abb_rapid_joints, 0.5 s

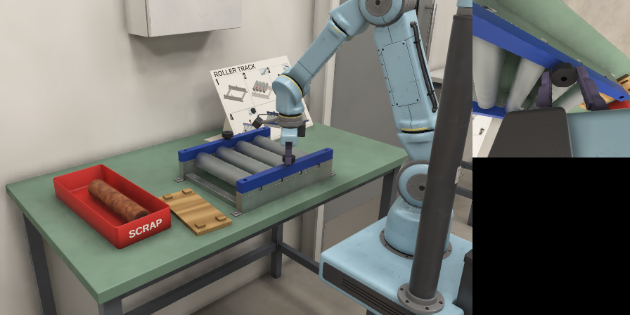R joints -22 14 -11 127 -8 46 134, 418 82 110, 0 0 -100, -67 74 0, 35. Torso joints 479. Base. Camera -399 951 589, 71 -59 -38, -64 -77 -1
MoveAbsJ [-22.5,13.5,-10.9,126.9,-8.4,46.5,134.5], vmax, fine, tool0;
g_MoveTo 35.2;
Set_torso [478.9];
Set_base [0.0,0.0,0.0];

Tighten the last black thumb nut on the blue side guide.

MoveAbsJ [-15.8,14.3,-1.2,125.0,-12.6,47.1,89.9], vmax, fine, tool0;
g_MoveTo 43.7;
Set_base [0.0,0.1,0.0];
